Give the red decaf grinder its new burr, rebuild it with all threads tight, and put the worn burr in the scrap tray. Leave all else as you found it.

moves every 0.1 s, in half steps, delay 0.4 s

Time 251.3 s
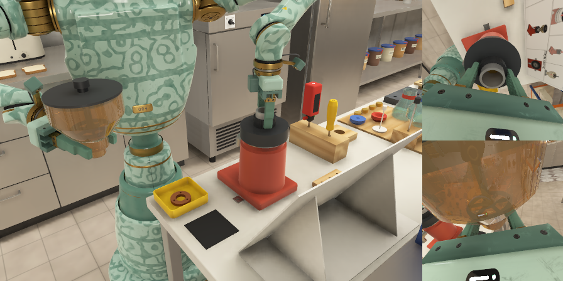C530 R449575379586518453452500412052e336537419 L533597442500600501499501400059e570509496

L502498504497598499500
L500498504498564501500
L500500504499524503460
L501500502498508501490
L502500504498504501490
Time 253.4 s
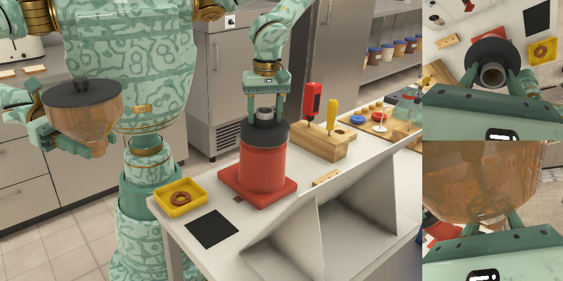C530 R449574379586518453452500412052e336537419 L533597442501600499400501497070e570509496

L500422506500496500500
R505496507 L515418520500478500500
R511498511500498500500 L530434535502458499500
R522498517500496500500 L548458554502436499500
R531498522500494500500 L562480565501420502500
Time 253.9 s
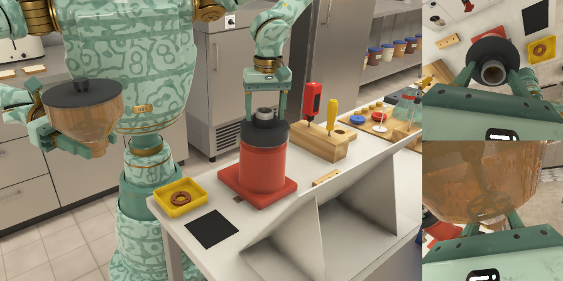C530 R449574379586518453452500412052e336537419 L533593442500600499400500498073e570507498

R537498528500492500500 L558492562501422502500
R538496530499492498500 L549494555503432501500
R537496528499492498500 L543494551504436500500e504642561
R543498532500490500500 L541494548503440501500e495668539
R549498536500490500500 L546496548502442499500e483620531
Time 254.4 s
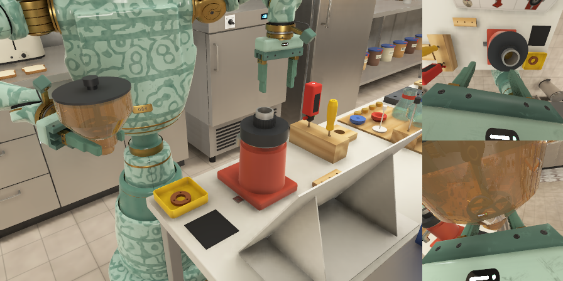C530 R454574382588518456455500411052e339537417 L543577453501600498411500453073e572508519

R553496539500490500500 L551498555504438498500e479562543
R566496550500486500500 L556494561504426498500e478526557
R583496559500482500500 L564490571503414501500e474502569
R590498565500482500500 L570490575503410501500e473486576
R590496566500482500500 L568490569503414501500e475480565
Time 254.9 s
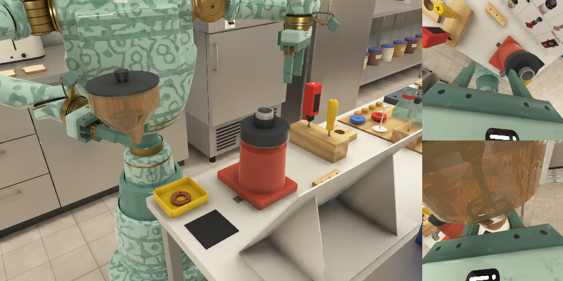C530 R466574391591518463463500407052e348538412 L556576467500600498454498411073e572543535

R588496565499480498500 L542492543502446499500
R587496564499480498500 L513496516
R587498564500482500500 L501498502504496498500
R587498564500482500500e590498504
R588496565500482500500 L501500502500500500500
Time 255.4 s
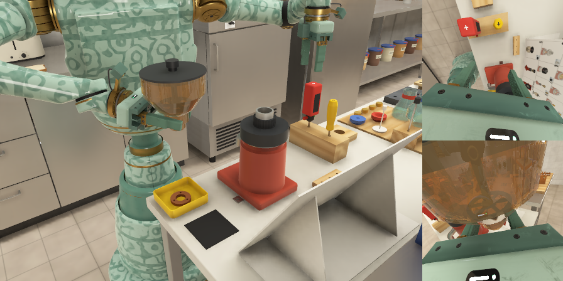C530 R489574407596518478478500403052e369538406 L573573484500600498528498404073e565545553

R586496566500482500500
R582496563500482500500
R578496557499482498500
R566498550499484498500
R557500544502488499500
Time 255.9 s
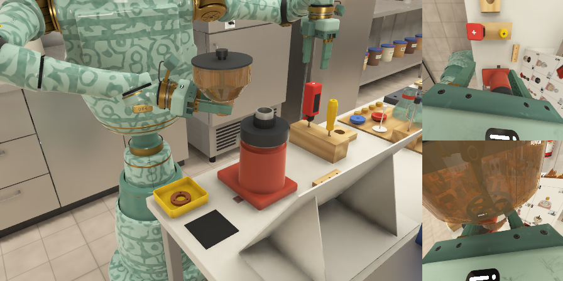C530 R513574425598518496496500400052e394539407 L575573486501600499536499407073e564545554

R542510533500492500500
R528520521500494500500
R513522510
R501520502
R498512501
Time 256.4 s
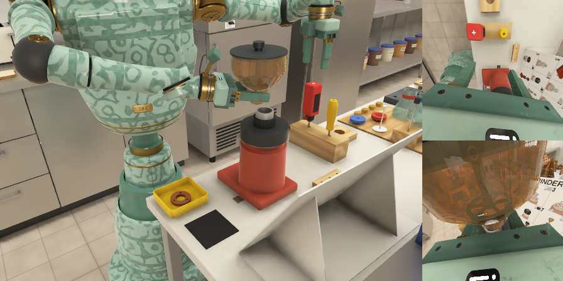C530 R534574440598518511511500401052e414543413 L575573486501600499536499407073e564545554

hold
hold
hold
hold
hold
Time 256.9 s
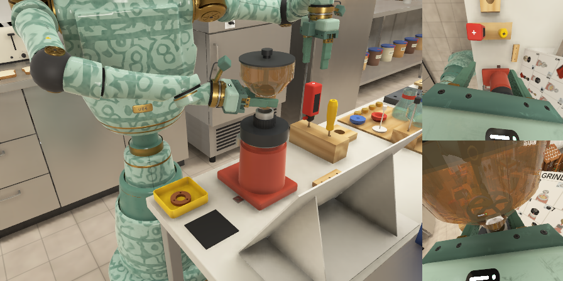C530 R538579443597518514514500401052e417550417 L575573486501600499536499407073e564545554

hold
R500502500
R499506498
R498508501
R498506501
R498506501
R500506500
hold
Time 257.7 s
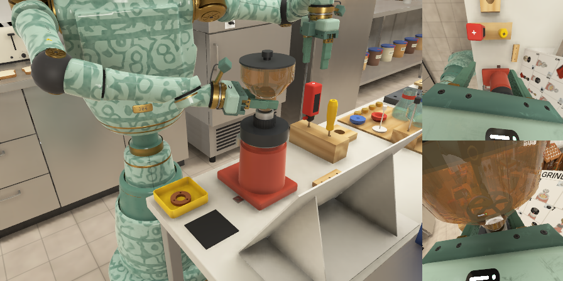C530 R538580442597518514514500401052e417551417 L575573486501600499536499407073e564545554

R498500501
hold
hold
R498506501
R498514501
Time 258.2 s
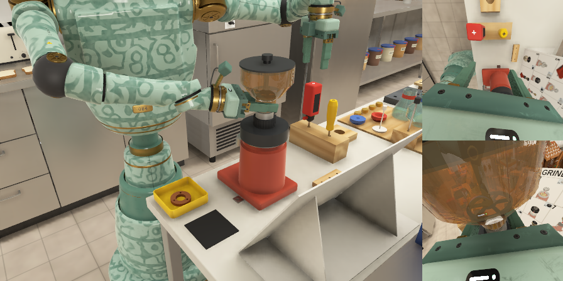C530 R538582442597518514514500401052e417553418 L575573486501600499536499407073e564545554

R500518500
R500516500
R499510503
hold
hold
R498502501500500500523
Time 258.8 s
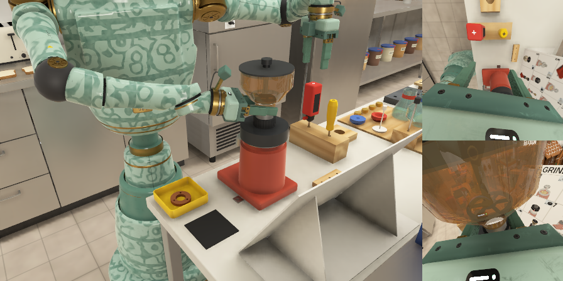C530 R538585442597518514514500401052e416556419 L575573486501600499536499407073e564545554

R496498500
R480494498
R464490496
R455490495
R452492494
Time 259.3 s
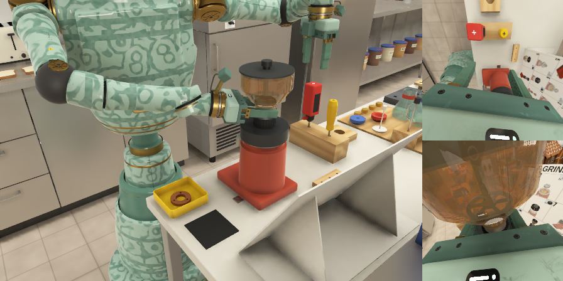C530 R538586442598517514514500401072e416557419 L575573486501600499536499407073e564545554

R440488492
R427486491
R420484490
R420484490e428478478
R422484489
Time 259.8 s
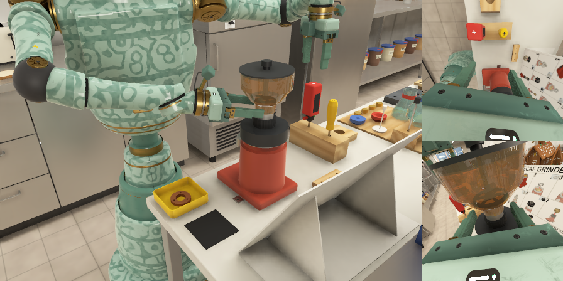C530 R527583441598517513514500401075e408554414 L575573486501600499536499407073e564545554

R426486489
R455490495
hold
hold
hold
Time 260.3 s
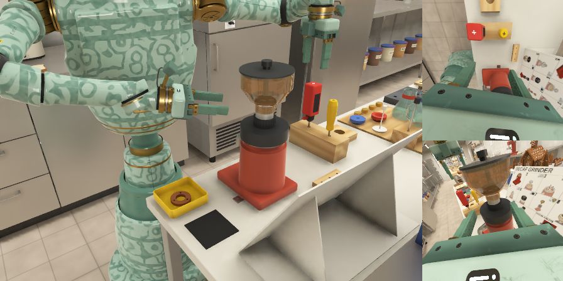C530 R505579438598518513513500401075e389548408 L575573486501600499536499407073e564545554

R498500501
hold
hold
hold
hold
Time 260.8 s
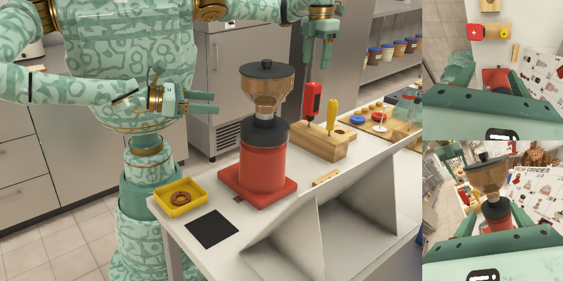C530 R502579437598517514514500401075e383547407 L575573486501600499536499407073e564545554

hold
hold
hold
hold
hold
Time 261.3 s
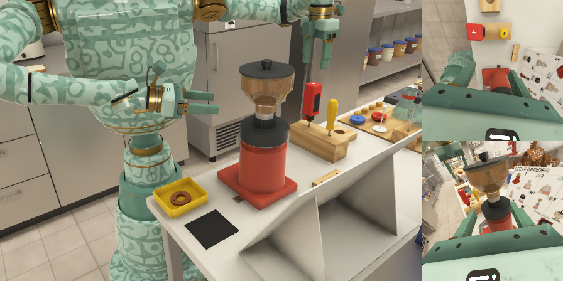C530 R502579437598517514514500401075e383548407 L575573486501600499536499407073e564545554

hold
hold
hold
hold
hold
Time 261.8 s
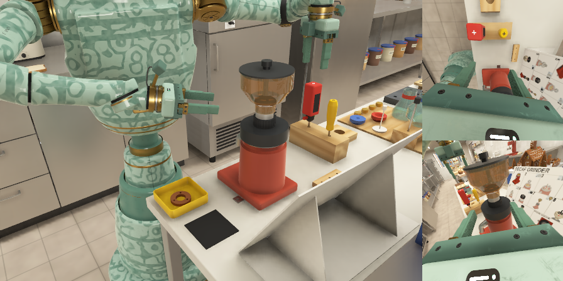C530 R502579437598517514514500401075e383548407 L575573486501600499536499407073e564545554

done
